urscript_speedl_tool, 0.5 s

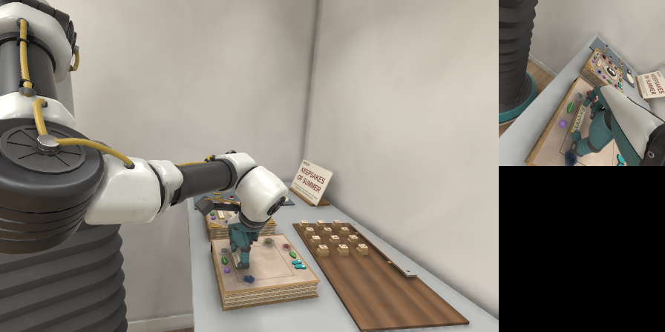R -9 347 538, 0 100 -1, -26 1 96, 36, tips 15 12 112, 16 81 113, 6 45 63, -10 43 56, -22 41 51. Base. Camera 398, 1 23 97, 100 -5 0

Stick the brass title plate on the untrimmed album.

speedl(in_tool([0.002, -0.001, 0.020, 0.00, 0.00, 0.00]), a=5)
rq_move(200)
set_thumb([0.000, 0.000, 0.000])
set_index([0.000, 0.000, 0.000])
set_middle([0.000, 0.000, 0.000])
set_ring([0.000, 0.000, 0.000])
set_little([0.000, 0.000, 0.000])
set_base([0.000, 0.000, 0.000])
